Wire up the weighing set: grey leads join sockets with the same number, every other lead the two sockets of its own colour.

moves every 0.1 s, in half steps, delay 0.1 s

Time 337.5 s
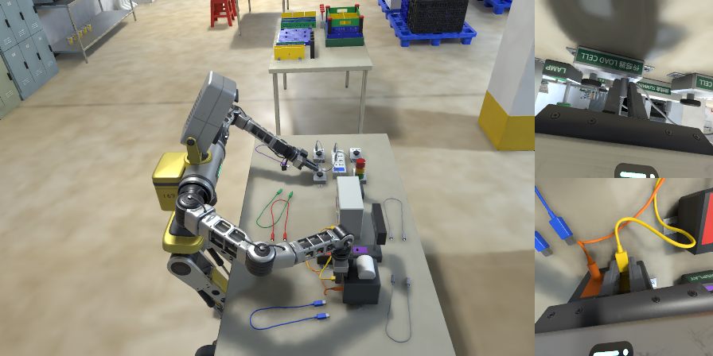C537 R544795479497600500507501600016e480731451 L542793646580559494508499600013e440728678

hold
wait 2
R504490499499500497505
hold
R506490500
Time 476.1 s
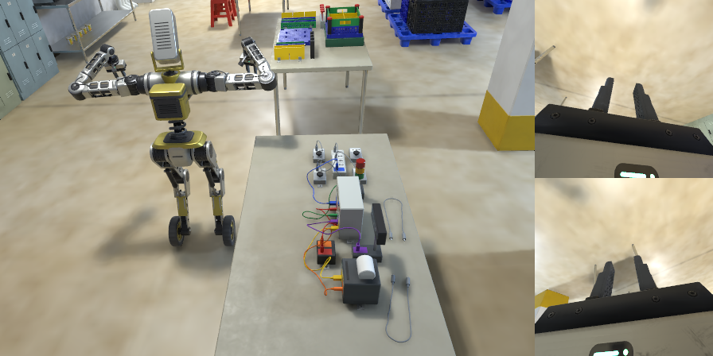C537 R461735814502594533407490534034e486713735 L262735824503594533400504496034e228717751

B519500478
R502502501 B525499471
L501500503 B531499464
B536498458
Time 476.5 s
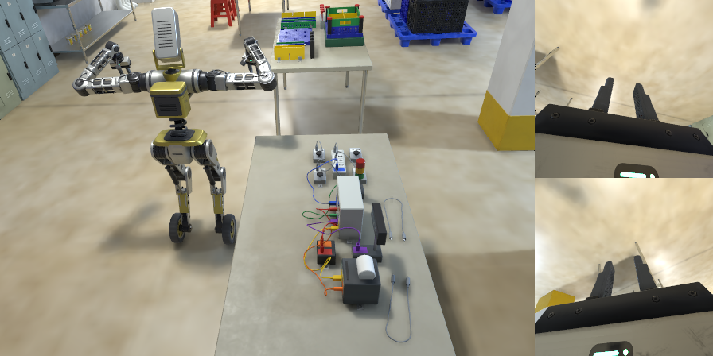C537 R466735814504594533409490540034e486713734 L268735837505594533400504502034e230717767

R500500500 B541498452
B546498447
B550498441
B554497436
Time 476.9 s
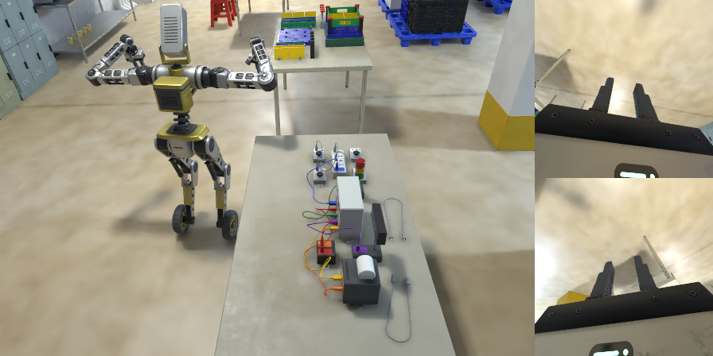C537 R478735815509594532415490552034e486713733 L284735866509594532401504516034e237717802

L502500501 B558496432
B562496428
B564496425
R503500499 L502500501 B567495422
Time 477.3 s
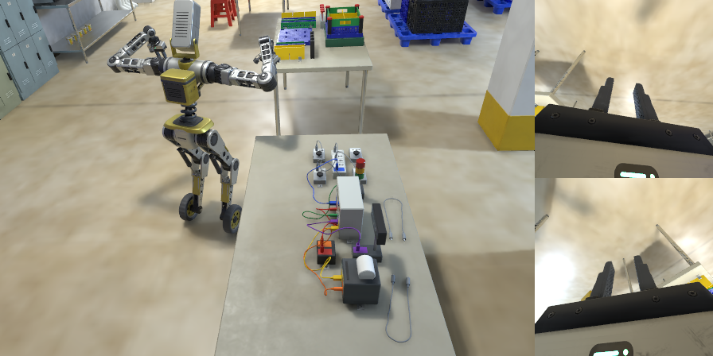C537 R492735815514594530426490566034e485713732 L310735898515594530406504533034e255717850

B569494419
R503502499 B570494417
B571495415
B572495415
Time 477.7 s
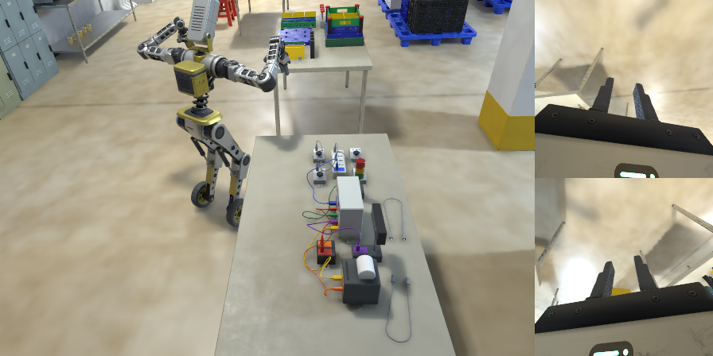C537 R513735808522594525446490584034e484713731 L360735938522594525418504557034e289717900

B573494415
B572494415
B571494416
B570495418
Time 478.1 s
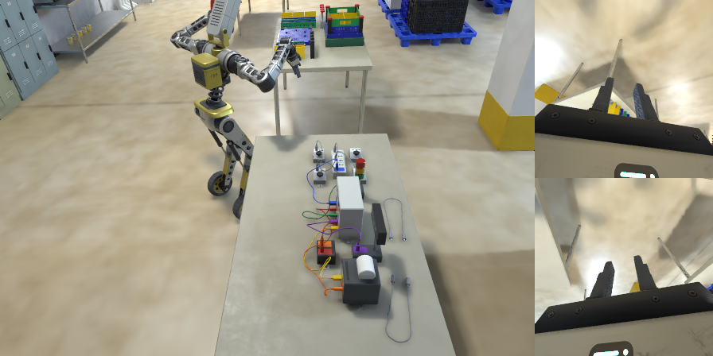C537 R528735799527594520466490594034e482712730 L408735959527594519433504574034e337717943

B568495420
B566495422
B563496426
B560496430
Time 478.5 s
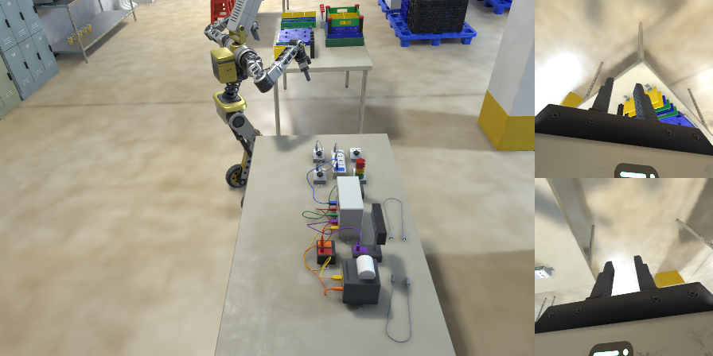C537 R543735784531594512493490599034e481712729 L472735970531594511456504589034e392717971

B556496434
R500500500 B552497438
B548498443
L497500501 B544498449
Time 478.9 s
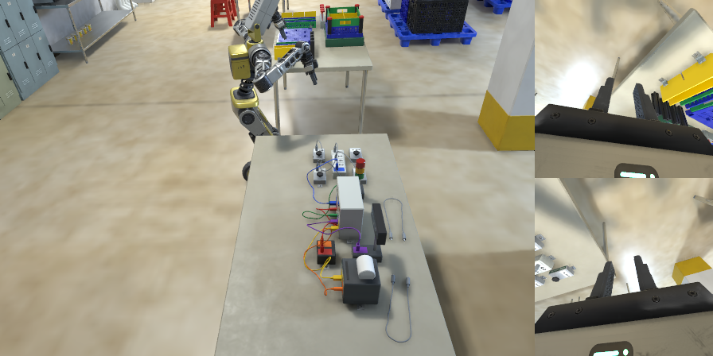C537 R552735770533594505513490599034e480713729 L519735967533594505474504597034e441717984

B539498454
B533499460
B528499467
R499498502 B522500474
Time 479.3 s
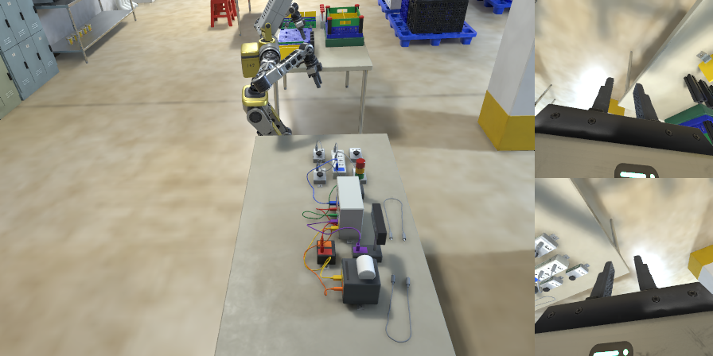C537 R556735760533594501526490596034e479713729 L549735960533594501487504599034e476717987

B517500481
R500500500 L497500501 B511500487
hold
L497498501 B503500499
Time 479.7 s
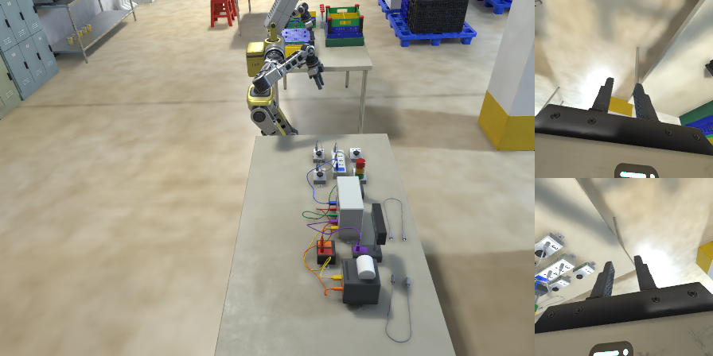C537 R558735755533594499532490594034e479713729 L565735954533594498494504600034e492717987

B508500500
B517500500
B525500500
L503502499 B532500500
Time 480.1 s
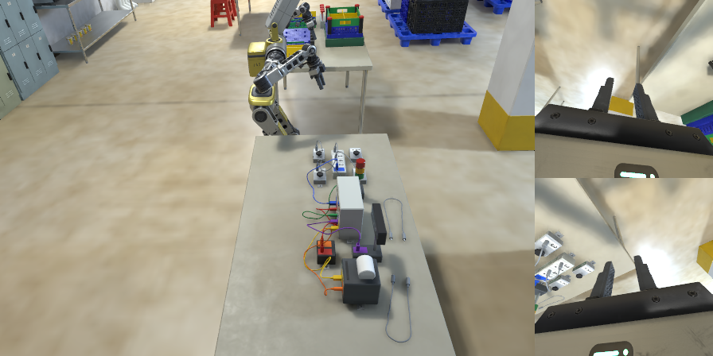C537 R561735754533594498533490594034e482713729 L568735954533594498495504600034e495717987

R502500501 B538500499
B545500499
B551500499
B556500500
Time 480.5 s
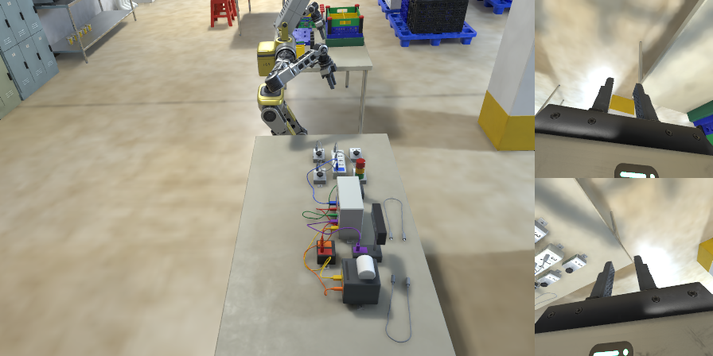C537 R574735754533594498533490594034e498713728 L582735953533594498495504600034e511717986

B560500500
B563500500
B567500499
B570500499
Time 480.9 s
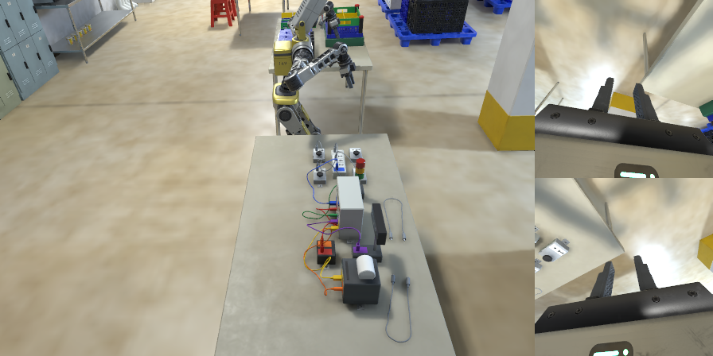C537 R602735752533594498533490594034e523713727 L610735952533594498495504600034e537717985

B572500499
B572500499
B572500499
B571500500
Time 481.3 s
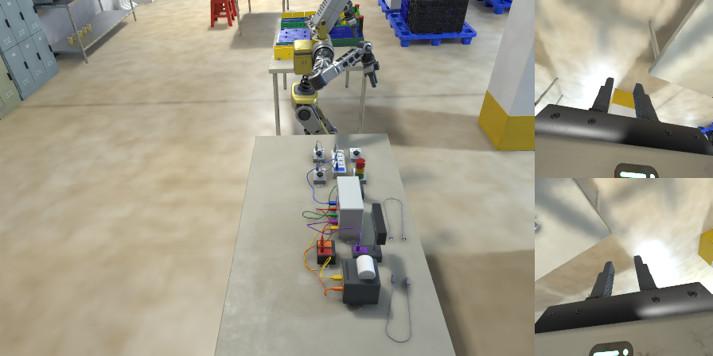C537 R633735751533594498533490594034e554713726 L642735950533594498495504600034e568717983

B570500500
B568500499
B565500499
B561500499
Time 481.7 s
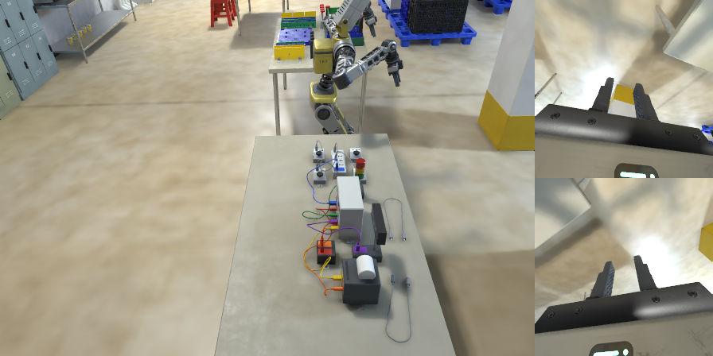C537 R663735749533594498534490594034e584713724 L672735949533594498495504600034e599717982

B557500500
B552500500
B546500500
B540500499
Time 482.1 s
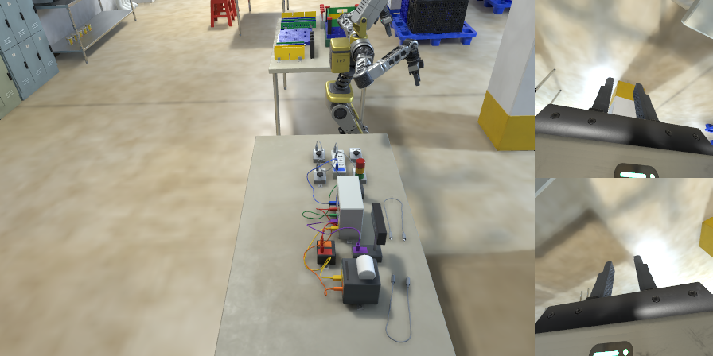C537 R685735748533594498534490594034e609713723 L694735948533594498496504600034e624717981

B533500499
B526500500
B519500500
B511500500
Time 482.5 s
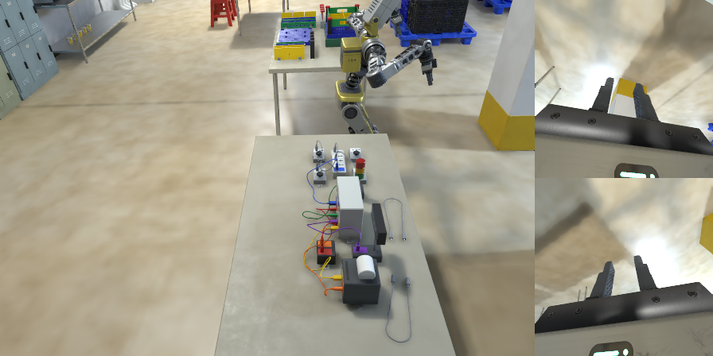C537 R701735747533594498534490594034e623713722 L711735947533594498496504600034e639717980

B505500499
B504500496
B508500490
B514500483
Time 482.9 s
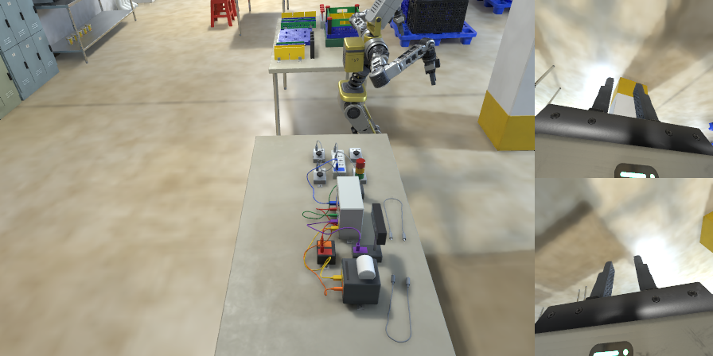C537 R705735746533594498534490593034e626713722 L716735946533594497496504600034e643717980

B521499476
R500500500 B527499469
L503500499 B532499462
B537499456
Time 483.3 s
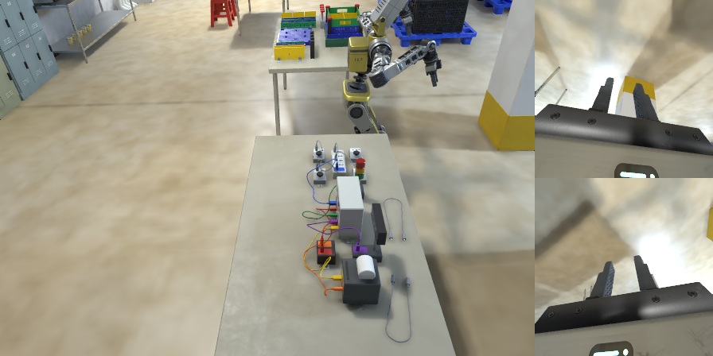C537 R706735741533594496541490591034e626713722 L730735939533594495503504600034e660717978

B541498450
R501502498 B546497444
R499502497 L501500498 B550497439
B554497435
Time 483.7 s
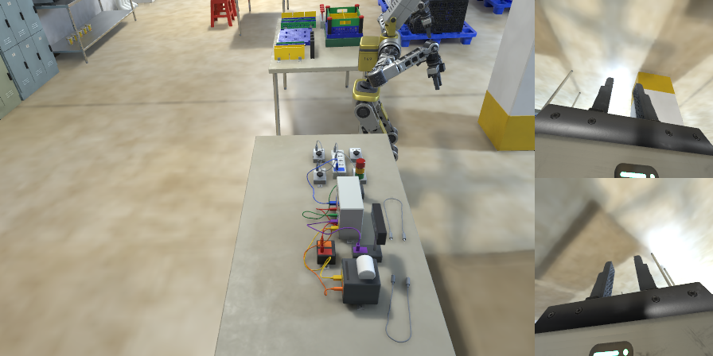C537 R706735731532594492552490585034e624713723 L755735925532594491515504599034e696717971

B558497431
L501500498 B561496427
B564495423
B566495420
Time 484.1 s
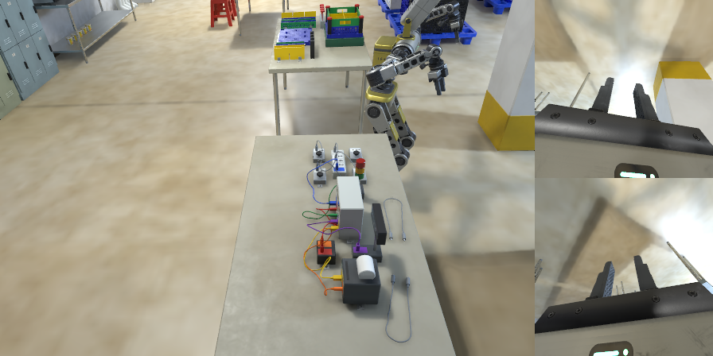C537 R704735713529594484570490571034e622712724 L796735891529594484537504593034e744717951

B568495418
B569495417
B570494416
B570494415
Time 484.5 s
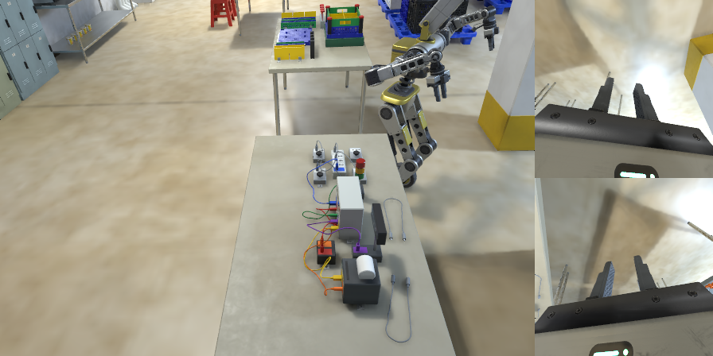C537 R698735695525594478585490552034e620712725 L830735845524594478559504581034e794717916

B570494415
R498500499 B570495416
B569495417
B568495418
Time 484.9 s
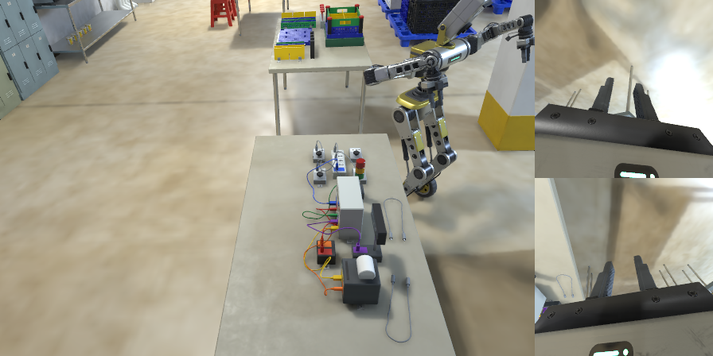C537 R686735678518594472595490529034e619712727 L852735789518594472577504563034e835717868

B565495421
B563496424
B560496428
B557496432
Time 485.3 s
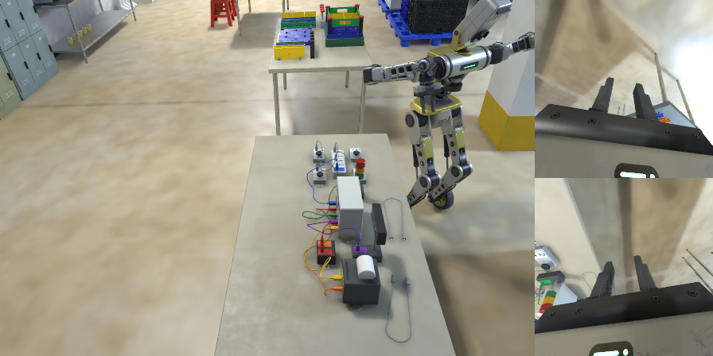C537 R671735666511594469599490506034e618712729 L859735734511594469590504543034e862717815

B553497436
B549497441
B544498446
R500500500 B540498452
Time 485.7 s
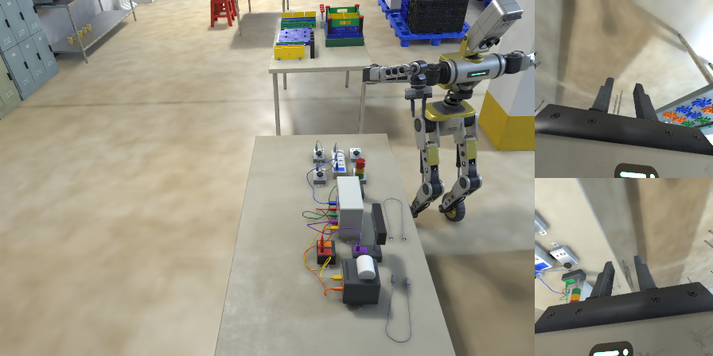C537 R658735658505594467599490486034e617712731 L855735689504594467597504525034e873717767

B535499458
B530499464
R502500501 L501500503 B524499471
B518500478
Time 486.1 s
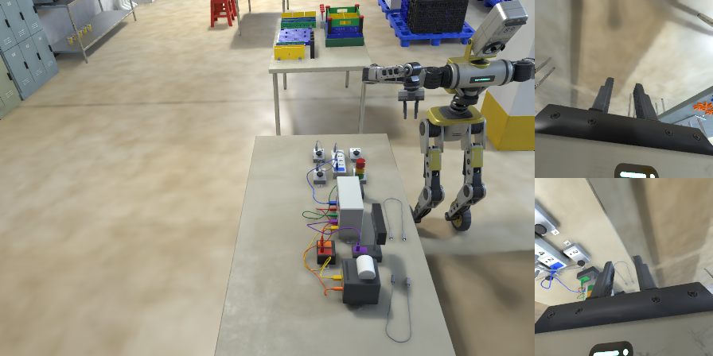C537 R648735655501594467596490473034e617712732 L848735660500594467599504512034e876717735

B513500485
L501500503 B507500491
R500500500
hold
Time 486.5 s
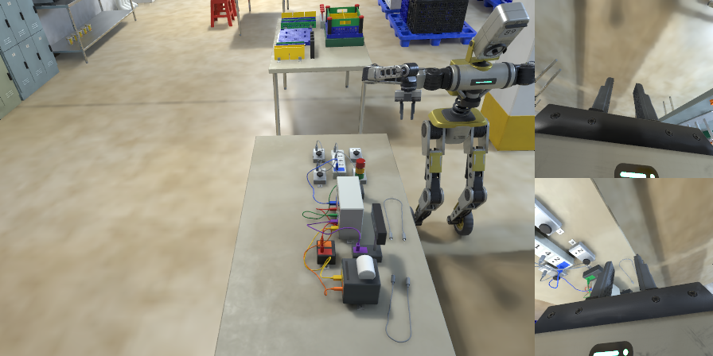C537 R644735654499594467594490469034e617712732 L844735649498594467600504507034e876717723

hold
hold
hold
hold
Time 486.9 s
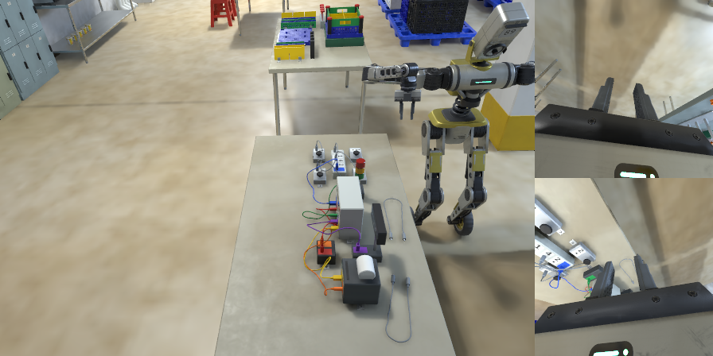C537 R644735654499594467594490469034e617712732 L844735649498594467600504507034e876717723

hold
B506500500
B518500500
B532500500
B544500500
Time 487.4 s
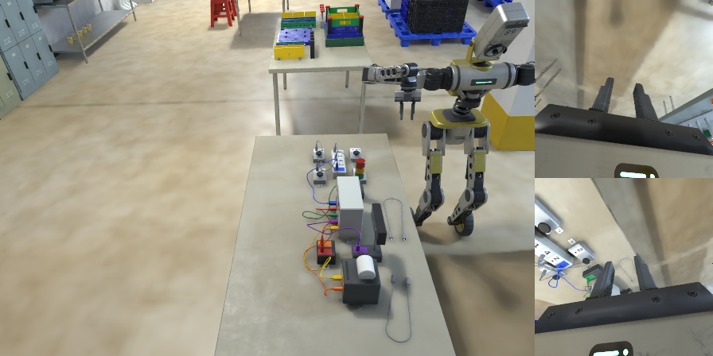C537 R644735653499594467594490469034e617712729 L844735648498594467600504507034e875717720

B554500500
B560500500
B563500500
B562500500
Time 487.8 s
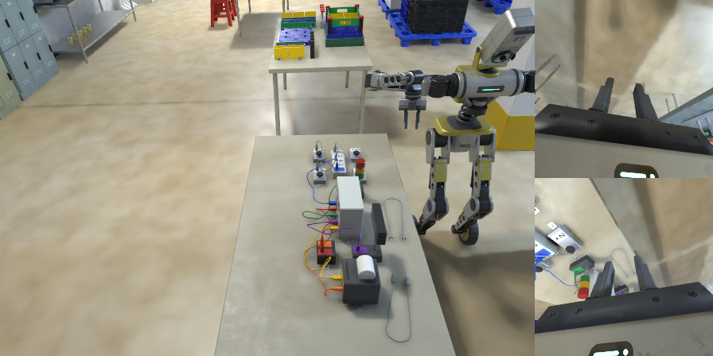C537 R643735629499594467594490469034e617712707 L843735624498594467600504507034e875717698

B557500500
B550500500
B540500500
B528500500
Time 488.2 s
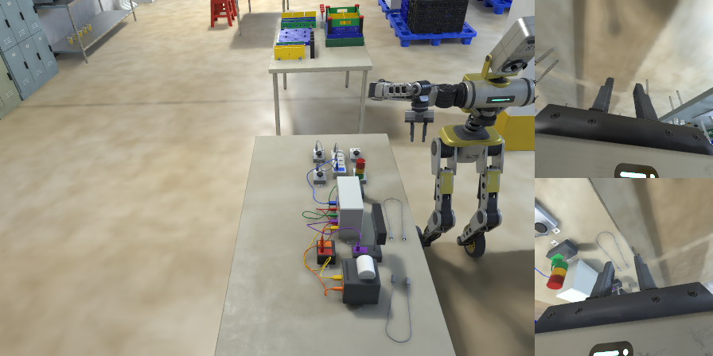C537 R643735604499594467594490468034e616712682 L842735599498594467600504507034e874717673

B514500500
B504500498
B502500493
B505500487
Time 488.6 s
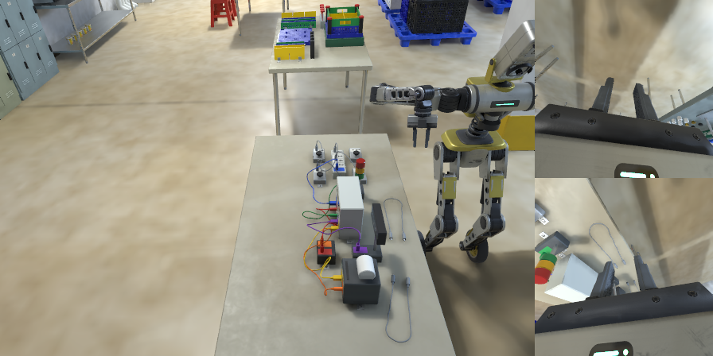C537 R642735596499594467594490468034e616712675 L842735591498594467600504507034e874717665

B510500480
B514500473
B517499467
L499500497 B519499461
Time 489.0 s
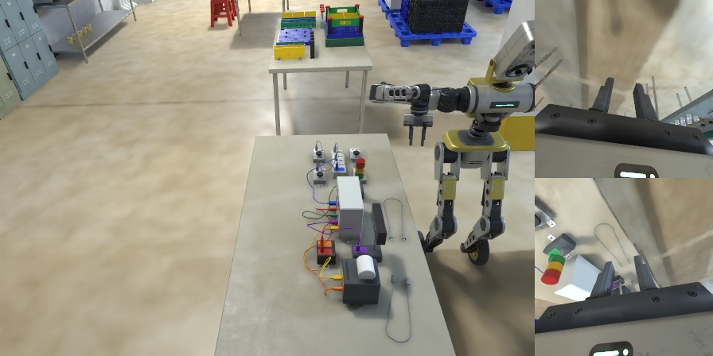C537 R638735599497594467592490463034e616712678 L837735582497594467600504501034e873717654

R497500501 B522499455
B525499449
B528499444
L498500499 B530499439
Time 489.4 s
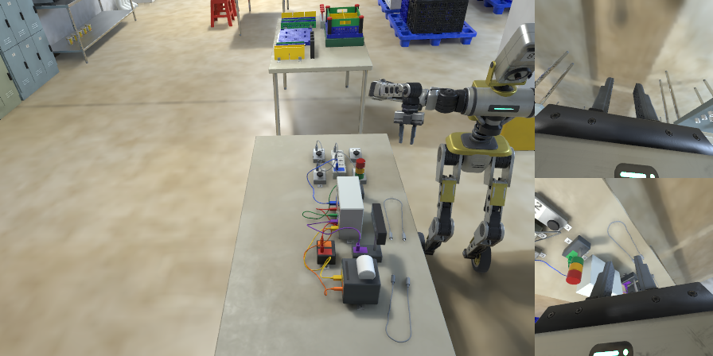C537 R630735603493594467588490453034e617712686 L826735565493594468599504490034e869717628

B532498434
B534497430
R499502502 L498500499 B536497427
B537498424
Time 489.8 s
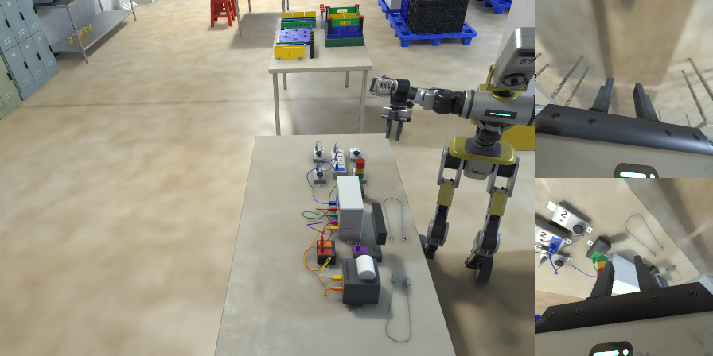C537 R618735613487594469577490437034e621712697 L803735538487594470596504471034e856717591

B538498421
B539497418
B541496416
B541496415
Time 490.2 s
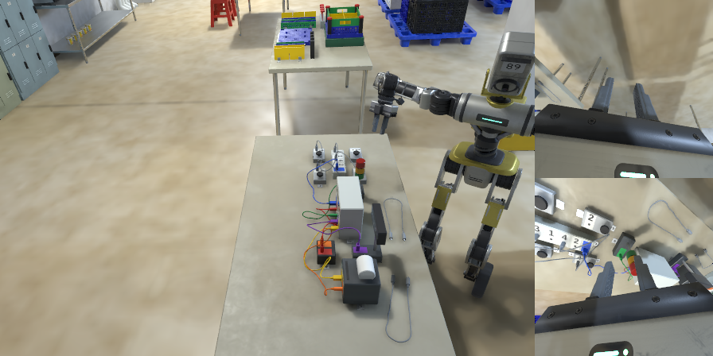C537 R606735628481594473561490421034e629712709 L768735512480594474587504450034e832717550

B541497415
B541497415
B542497415
B541497416
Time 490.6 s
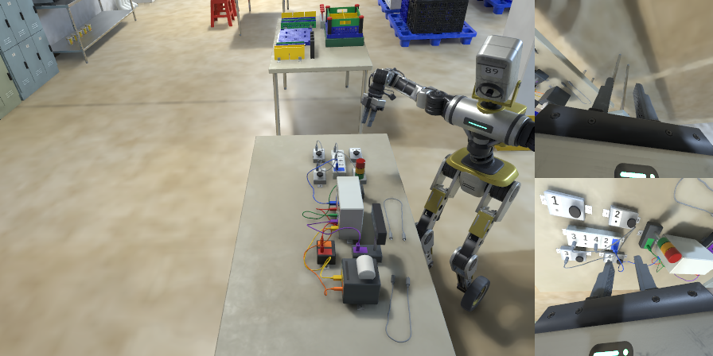C537 R596735650474594480536490407034e640712720 L719735492474594480569504428034e796717514

B540497417
B539497419
B538497422
B537497425
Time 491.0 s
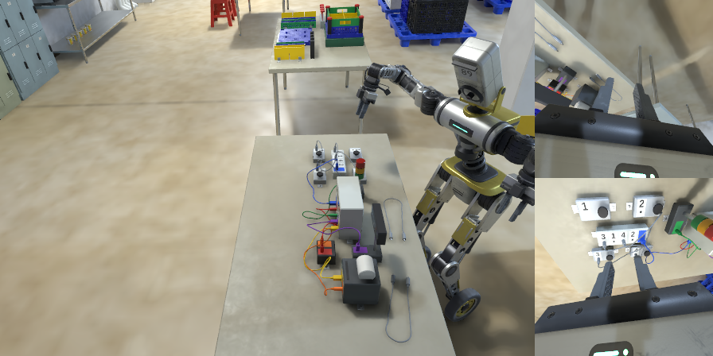C537 R592735670469594487512490401034e652712727 L672735487470594487549504413034e753717489

B535498429
B533498432
B530498437
B528498441
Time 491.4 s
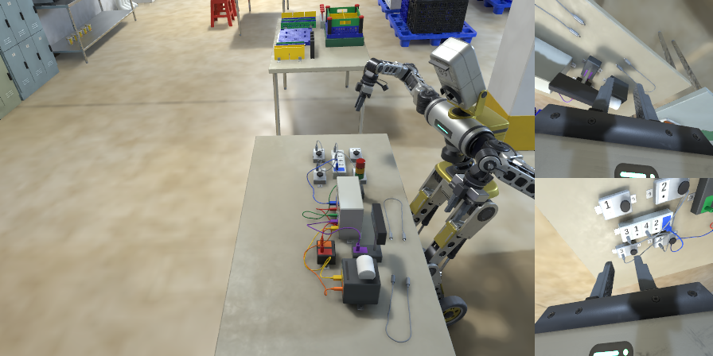C537 R593735686468594493493490401034e664712731 L636735491468594493531504405034e711717477

R500500500 B526499446
B524499452
B521500458
R500500500 B517500464
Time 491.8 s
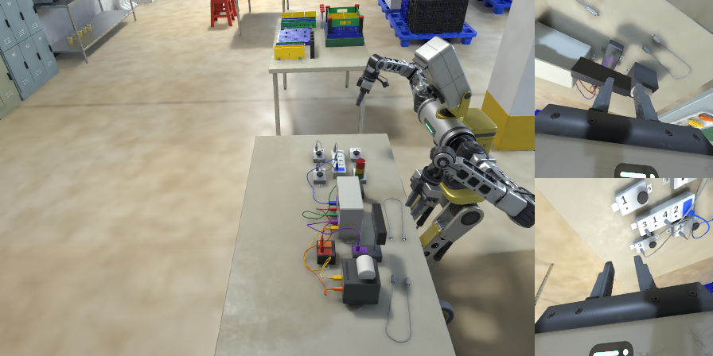C537 R597735701467594499474490404034e674712732 L603735501467594500512504401034e678717474

L503500499 B514500470
B511499477
B508500483
R498500499 L503498499 B505500490
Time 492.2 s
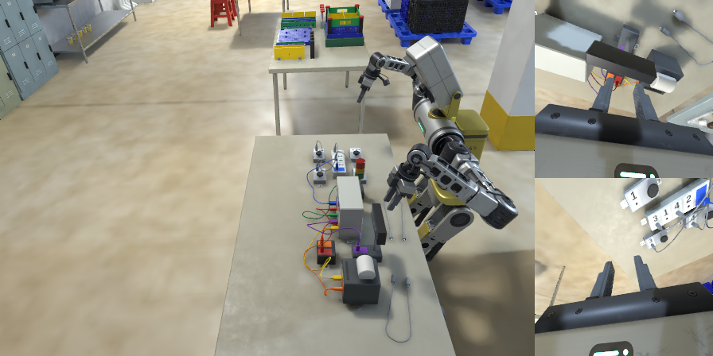C537 R600735708467594502465490407034e679712732 L587735509467594503503504400034e660717474

hold
hold
hold
hold
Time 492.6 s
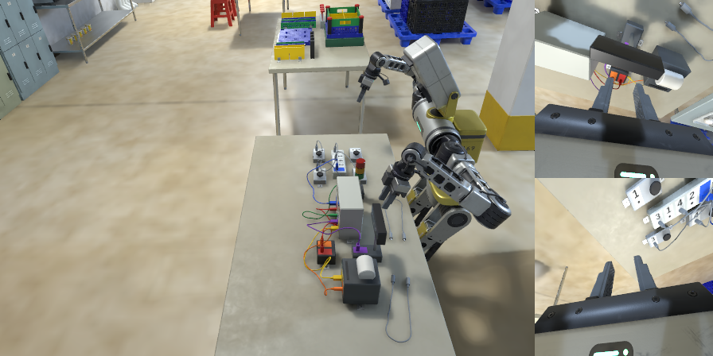C537 R600735709467594503463490407034e680712732 L585735510467594503501504400034e657717475

hold
B499500500
B492500500
B479500500
B465500500
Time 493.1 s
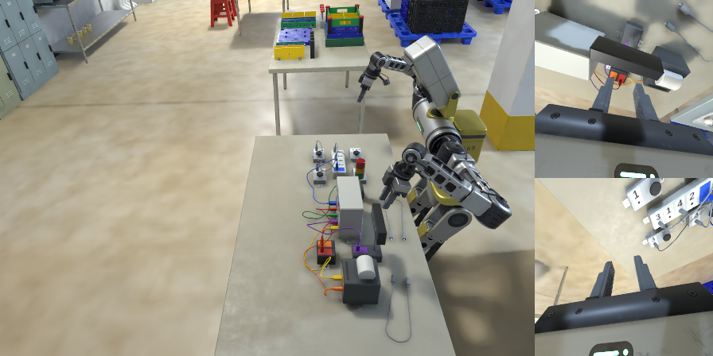C537 R601736709467594503463490407034e681712732 L585735510467594503501504400034e658717474

B453500501
B444500501
B439500501
B438500500
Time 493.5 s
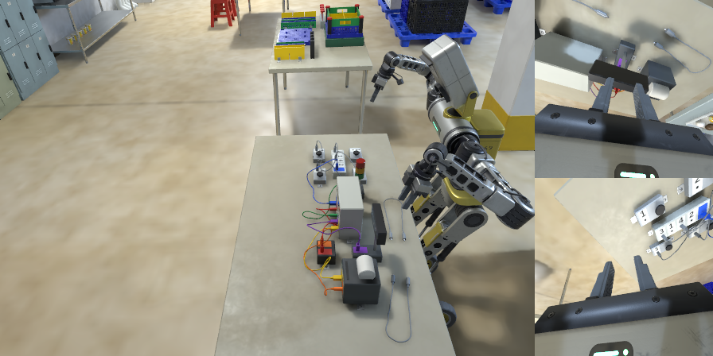C537 R616735708467594503464490407034e699712730 L601735509467594503502504400034e677717473

B440500500
B446500500
B455500501
B467500501
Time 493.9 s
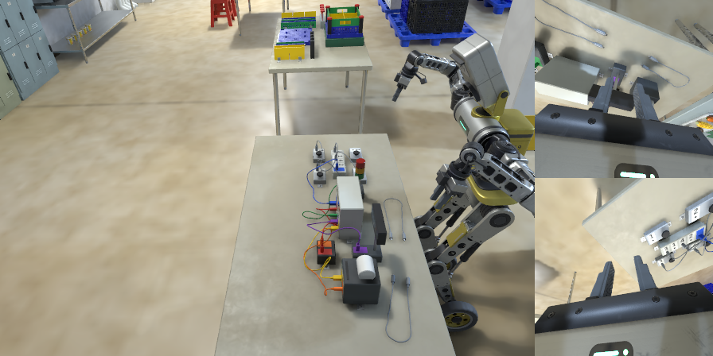C537 R646735706467594503464490407034e725712728 L631735506467594503502504400034e703717471

B480500500
hold
hold
hold
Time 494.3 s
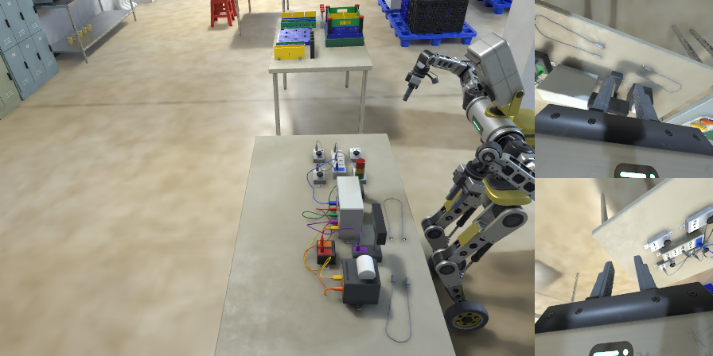C537 R656735705467594503464490407034e735712727 L641735505467594503502504400034e713717470

hold
hold
hold
hold
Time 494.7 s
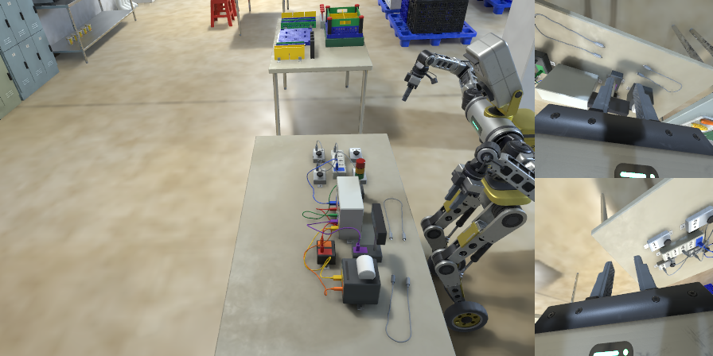C537 R655735705467594503464490407034e735712727 L640735506467594503502504400034e712717470

L492512510494506500500
L484524522488512498500
L473538535478524495500
L467548544470532494500
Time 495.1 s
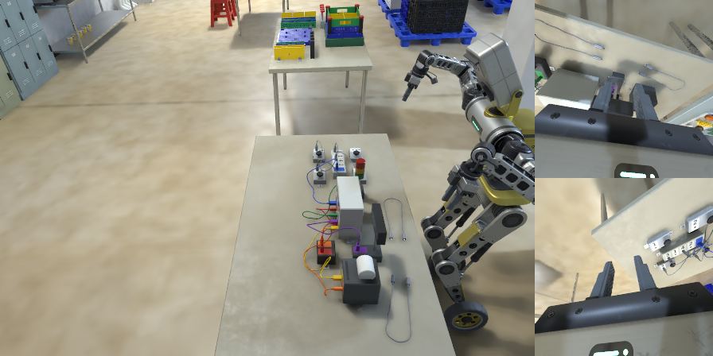C537 R655735705467594503464490407034e735712727 L639738508468595500497500400034e710716470

L463552547465538492500
L463550547463542490500
L467546544463542485500
L470544541461542483500
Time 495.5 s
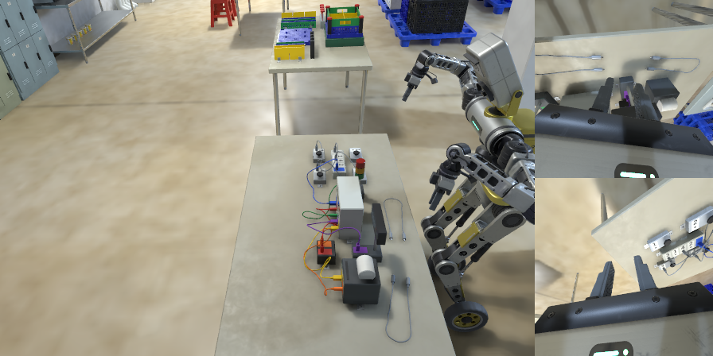C537 R655735705467594503464490407034e735712727 L630749519472595483466474410034e691714472

L470544541462542481500
L470544539465542478500
Re500502500 L470542539466542476500e413494553
L470540539465542473500e416478563
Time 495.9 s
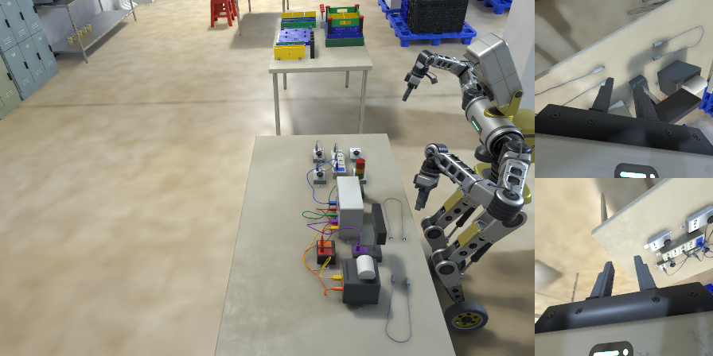C537 R655735705467594503464490407034e735712727 L624758526478592467439460431034e669716481

L470538541465540472500e420464568
L470540541468540468500e425460578
L470542541469538467500e431456587
L471544543470536465500e436460599
